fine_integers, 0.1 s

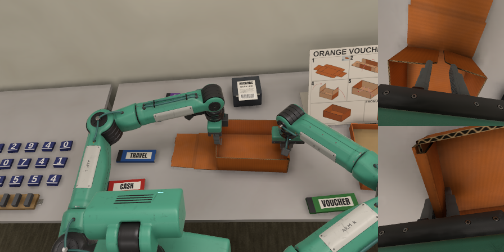R 624 -293 34, 16 -1 -99, -8 100 -2, 15. L 601 -40 93, 0 0 -100, 99 11 0, 32. Base. Camera -134 -228 1070, 60 24 -76, 21 -97 -14
62370,-29271,3366,-1231,29829,-182,1507,60059,-4016,9297,20983,23365,-71,3220,0,0,0

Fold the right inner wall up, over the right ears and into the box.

62689,-29872,2213,-1006,28564,-1347,2370,60103,-4161,8059,21016,23390,-119,3442,-2,-6,-2
